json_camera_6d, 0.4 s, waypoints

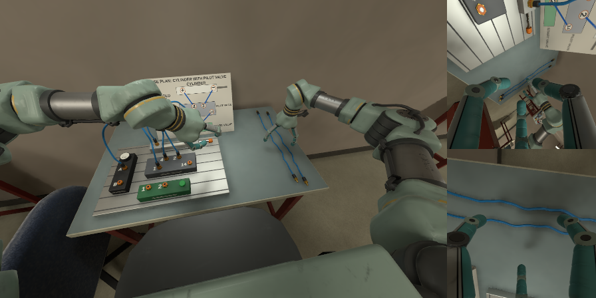R 275 -67 733, 1 57 82, -21 81 -55, 130, tips 0 -72 147, 63 37 147, -64 37 147. L -52 -48 490, 41 14 90, -42 -85 32, 44, tips 0 30 147, 26 -15 147, -26 -15 146. Base. Head -10 48. Camera 573, 0 -67 -75
{"right": {"position": [0.275, -0.067, 0.733], "rotation": [0.978, 0.167, -0.125, -0.208, 0.806, -0.554], "gripper": 0.130, "thumb": [0.000, -0.072, 0.147], "index": [0.063, 0.037, 0.147], "middle": [-0.064, 0.037, 0.147]}, "left": {"position": [-0.052, -0.048, 0.490], "rotation": [-0.809, 0.514, 0.286, -0.424, -0.846, 0.322], "gripper": 0.044, "thumb": [0.000, 0.030, 0.147], "index": [0.026, -0.015, 0.147], "middle": [-0.026, -0.015, 0.146]}, "base": [0.000, 0.000, 0.000], "head": [-0.175, 0.838]}

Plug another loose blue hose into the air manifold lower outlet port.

{"right": {"position": [0.278, -0.059, 0.744], "rotation": [0.983, 0.141, -0.114, -0.181, 0.777, -0.603], "gripper": 0.102, "thumb": [0.000, -0.063, 0.147], "index": [0.048, 0.028, 0.147], "middle": [-0.048, 0.028, 0.147]}, "left": {"position": [-0.052, -0.048, 0.491], "rotation": [-0.809, 0.514, 0.286, -0.424, -0.846, 0.322], "gripper": 0.044, "thumb": [0.000, 0.030, 0.147], "index": [0.025, -0.015, 0.147], "middle": [-0.026, -0.015, 0.146]}, "base": [0.001, 0.000, 0.000], "head": [-0.175, 0.838]}
